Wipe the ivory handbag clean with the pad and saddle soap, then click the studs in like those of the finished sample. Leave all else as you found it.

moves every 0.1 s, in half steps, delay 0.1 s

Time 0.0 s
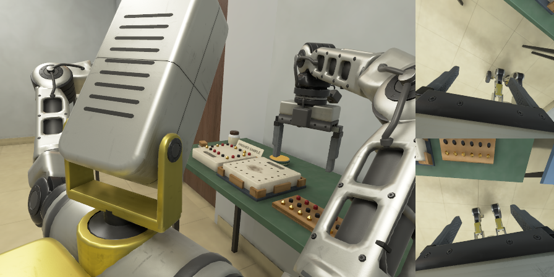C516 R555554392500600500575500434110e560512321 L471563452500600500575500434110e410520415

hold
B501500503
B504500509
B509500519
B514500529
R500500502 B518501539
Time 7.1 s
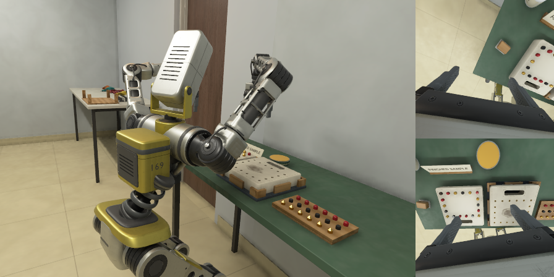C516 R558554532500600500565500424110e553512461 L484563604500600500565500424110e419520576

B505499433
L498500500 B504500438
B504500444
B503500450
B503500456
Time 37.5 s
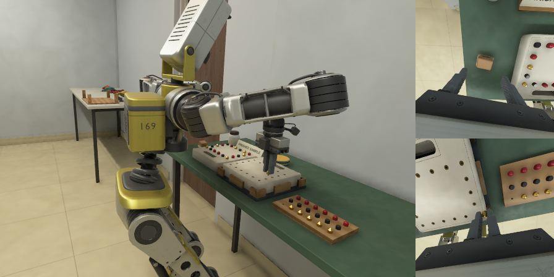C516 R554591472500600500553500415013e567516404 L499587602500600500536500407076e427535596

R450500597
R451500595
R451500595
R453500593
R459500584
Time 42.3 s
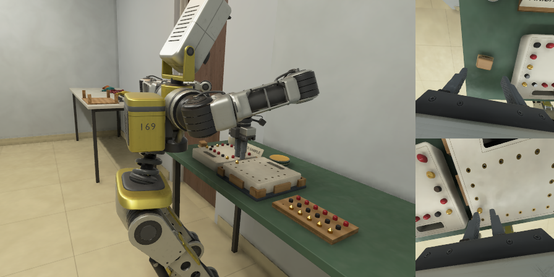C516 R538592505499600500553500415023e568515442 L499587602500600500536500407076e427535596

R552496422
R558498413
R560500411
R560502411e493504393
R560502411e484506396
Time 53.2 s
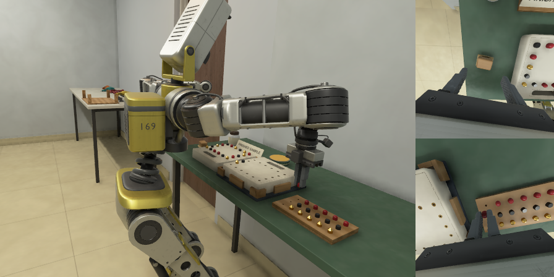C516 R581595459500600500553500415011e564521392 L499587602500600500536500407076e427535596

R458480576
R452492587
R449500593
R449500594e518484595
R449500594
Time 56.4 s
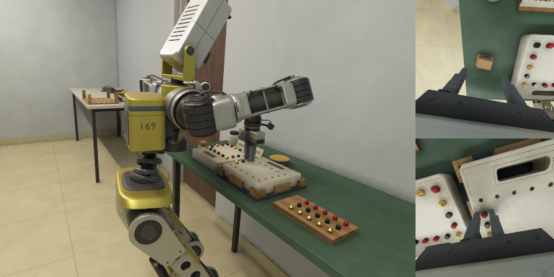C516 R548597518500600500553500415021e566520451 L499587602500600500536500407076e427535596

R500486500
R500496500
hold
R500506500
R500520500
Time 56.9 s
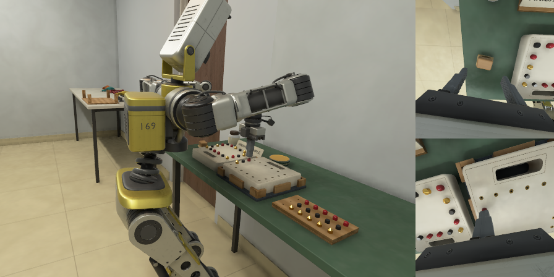C516 R548595518500600500553500415000e566519451 L499587602500600500536500407076e427535596

R500528500
R500528500
R500532498
hold
R500532498
hold
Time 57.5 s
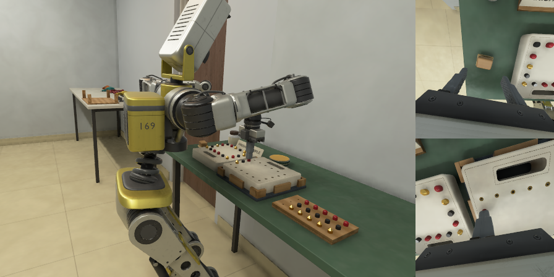C516 R548597518500600501553501415000e567521451 L498587601500600500536500407076e427534596

hold
R500506498
R501482496498500502523
R505472485
R507472471
R515486448
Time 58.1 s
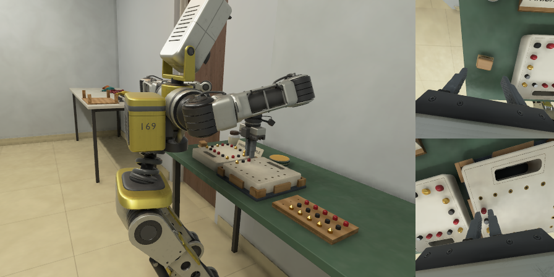C516 R548593516500600500552500415023e567518448 L499587602500600500536500407076e427535596

R523492427e513482427
R528496410e512484411
R528498401e510492400
R530500398e503496393
R531500396
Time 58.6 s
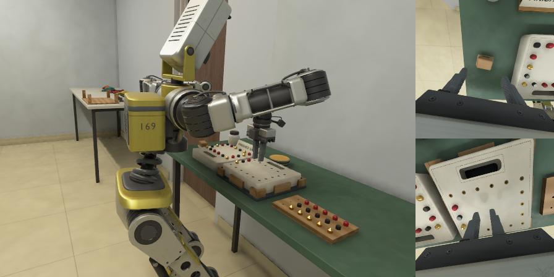C516 R555591494499600500553501415023e570515424 L499587602500600500536500407076e427535596

R531500396
R530500398
R530502398
R530502398e462512394
R530502398e453516396
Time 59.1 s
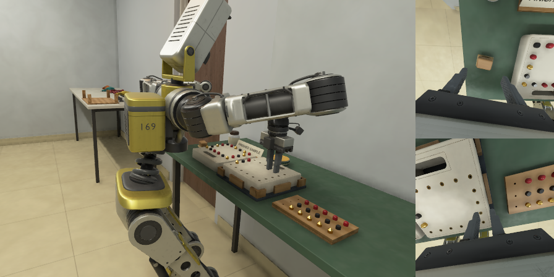C516 R563591467499600500553501415023e563519394 L499587602500600500536500407076e427535596

R530500400e448522405
R526508409e448526416
R522518423
R516536444
R511550463
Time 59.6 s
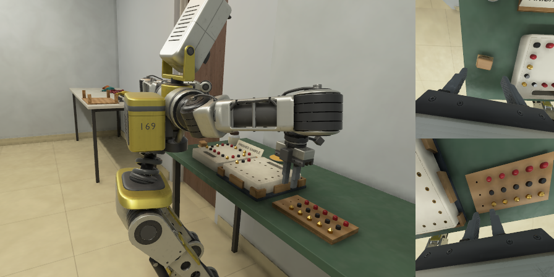C516 R570594443499600500553501415023e551526374 L499587602500600500536500407076e427535596

R505554483
R503550494
R500544500
R500534502
R500520502
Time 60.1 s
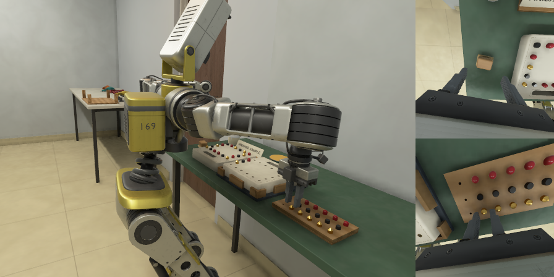C516 R571607440499600500553500415023e552530374 L499587602500600500536500407076e427535596

hold
hold
hold
R500498500500500500477
hold
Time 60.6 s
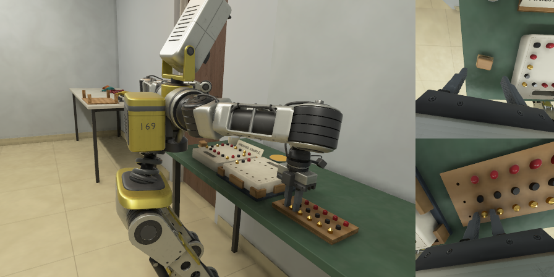C516 R571609440499600500553500415013e553530374 L499587602500600500536500407076e427535596

hold
hold
R500496500
R500486498
R500468500
R500448500
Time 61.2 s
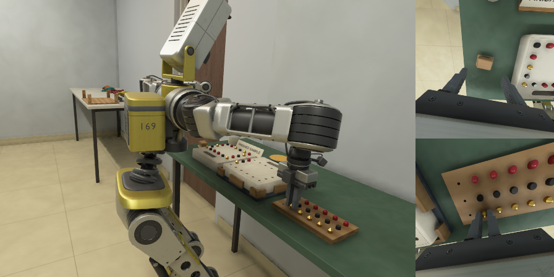C516 R571605440499600500552500415012e552530374 L499587602500600500536500407076e427535596

R499440508
R496444522
R492456543
R488468567
R483482586
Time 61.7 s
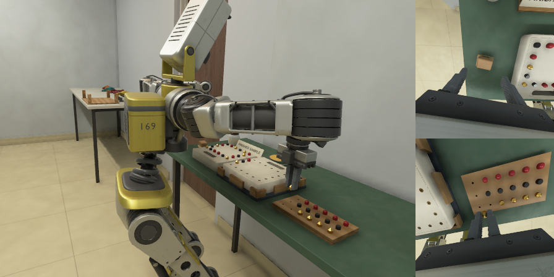C516 R570592449500600500553500415012e556524379 L499587602500600500536500407076e427535596

R480494600e555468593
R479498606
R478498610
R478500610
R479502608e526488608
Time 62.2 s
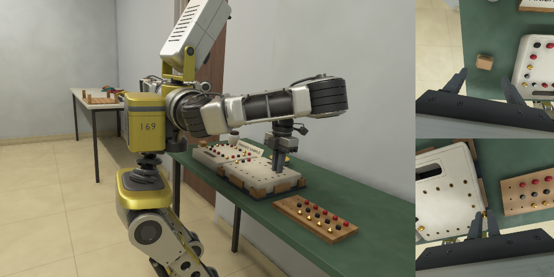C516 R564591476499600499552500415012e568518407 L499587602500600500536500407076e427535596

R479500606
R479498608
R479500608
R477500608
R480500600
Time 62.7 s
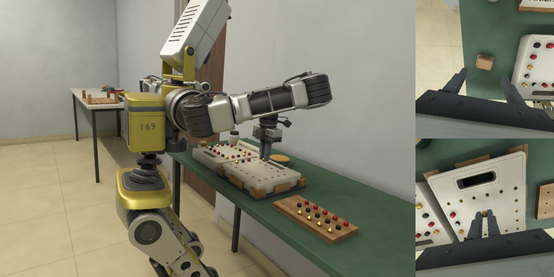C516 R558591505499600499553500415012e570518436 L499587602500600500536500407076e427535596

R483500586
R488502565e483502564
R492506547
R495512530
R498522514
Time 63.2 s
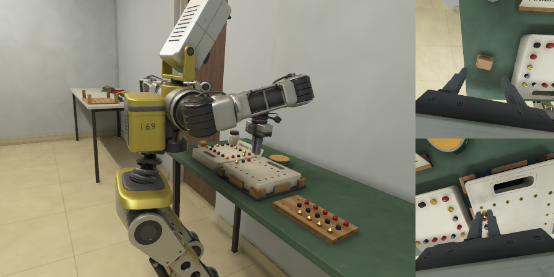C516 R554592521499600500553500415012e566520452 L499587602500600500536500407076e427535596

R499524506
R500520502
R500514500
R500510500
R500508500
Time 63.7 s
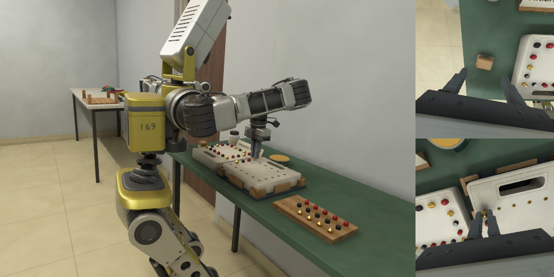C516 R554597522499600500553500415012e566523453 L499587602500600500536500407076e427535596

R500508500
R500508498
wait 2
R500500500
hold
R500500500500500500510
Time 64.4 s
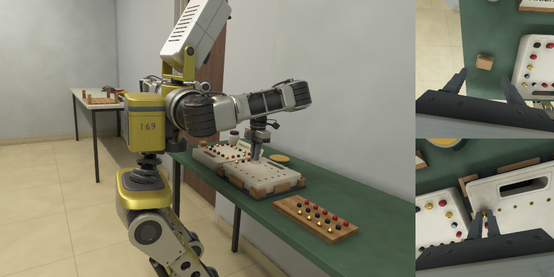C516 R554599522499600500553500415012e566524454 L499587602500600500536500407076e427535596

R500500500500500500509
hold
hold
R500490500
R500474500
R500472500500500500479
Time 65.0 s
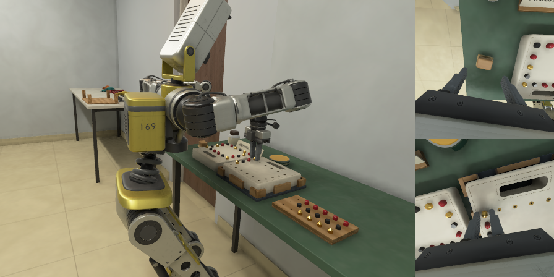C516 R554597522499600500553500415021e566523453 L499587602500600500536500407076e427535596

R500484500
hold
hold
R500508500
R500520500
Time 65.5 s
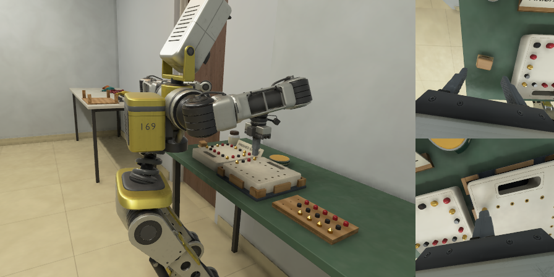C516 R554594522499600500553500415000e566522453 L499587602500600500536500407076e427535596

R500528500
R500528500
R500534498
hold
hold
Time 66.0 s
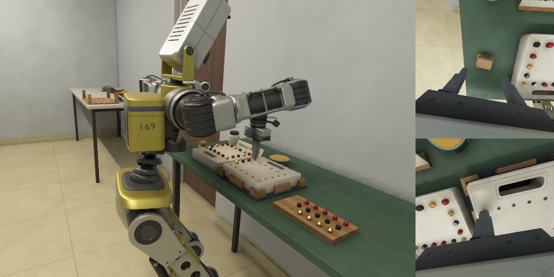C516 R554596522500600501552501415000e566523453 L498586601500600500536500407076e427535596

R500508500
R501484496498500502523
R504474487500500500500
R509474471
R515484448
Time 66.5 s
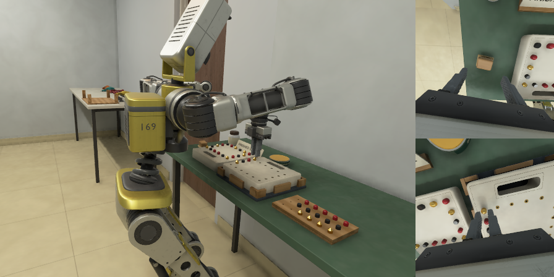C516 R555593519500600500552500415023e567521450 L499587602500600500536500407076e427535596

R523490427
R528496410e515484413
R532500402
R532500400
R530502398
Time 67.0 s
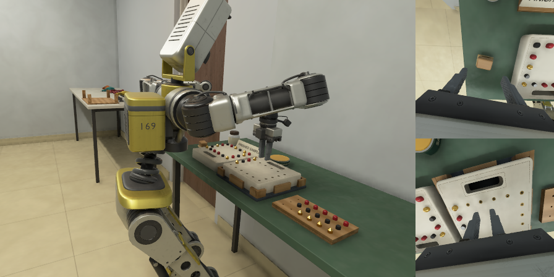C516 R562591499500600501552501415023e571518426 L499587602500600500536500407076e427535596

R530500398
R532500398e484502398
R532500398e475502398
R532500398e469508401
R530500398e464516406
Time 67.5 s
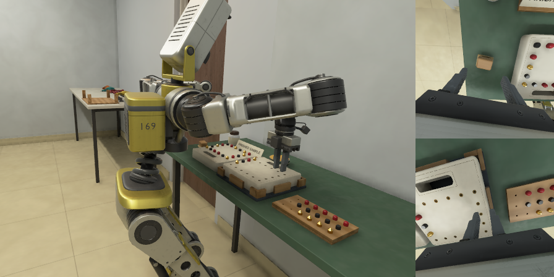C516 R570591471500600501552501415023e566520398 L499587602500600500536500407076e427535596

R530502400e459520409
R528508410e459516424
R523518425e465520443
R518536446e478524464
R511550463e488522478
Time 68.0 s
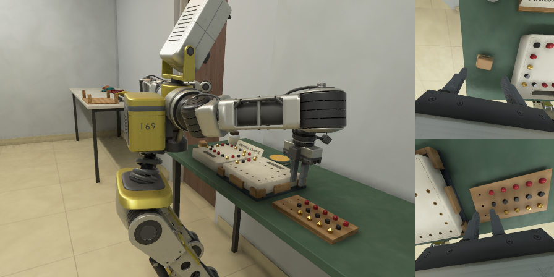C516 R578594448500600501553501415023e556525380 L499587602500600500536500407076e427535596

R505554481
R501552494
R500544502
R500534502
R500520500
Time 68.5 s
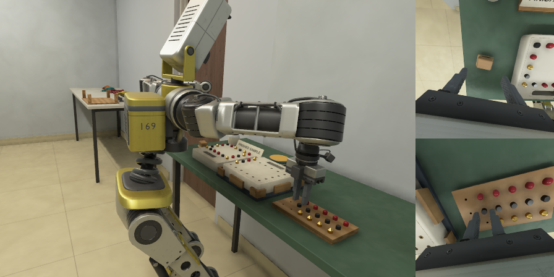C516 R579607445499600500553500415023e557529380 L499587602500600500536500407076e427535596

hold
hold
hold
R500498500500500500477
hold
hold
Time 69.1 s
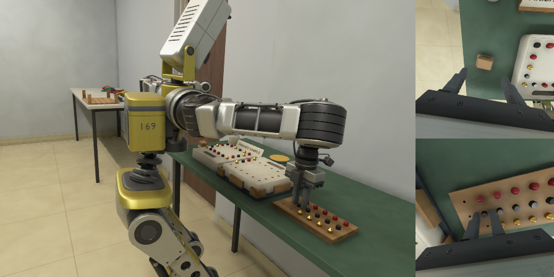C516 R579609445500600500553500415012e557530380 L499587602500600500536500407076e427535596

hold
R500496500
R500486500
R500468500
R502448500
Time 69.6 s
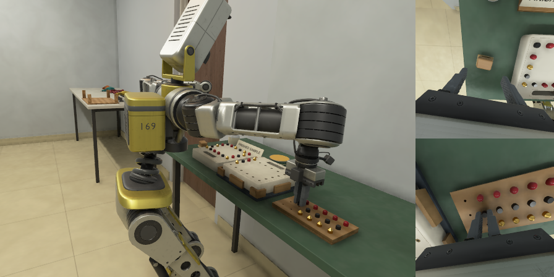C516 R579605445500600500552500415012e557529379 L499587602500600500536500407076e427535596

R499440508
R494444523
R488456545e519472532
R482468566e531468554
R477480585
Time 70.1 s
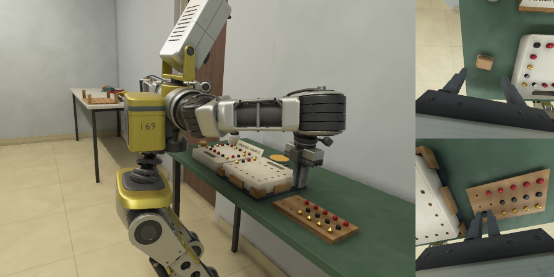C516 R576592453500600500553500415012e559522385 L499587602500600500536500407076e427535596

R472492599
R471500607
R471502609e535484602
R471500609
R471500607
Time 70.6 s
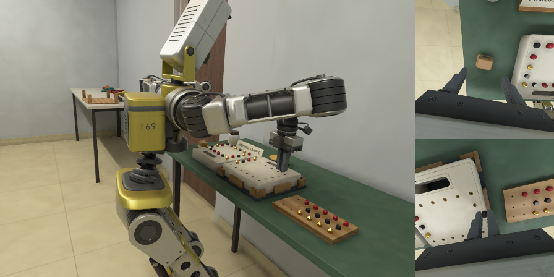C516 R569591481500600500552500415012e569518411 L499587602500600500536500407076e427535596

R469500606
R471500607
R472500599e495498599
R475500585
R482500566
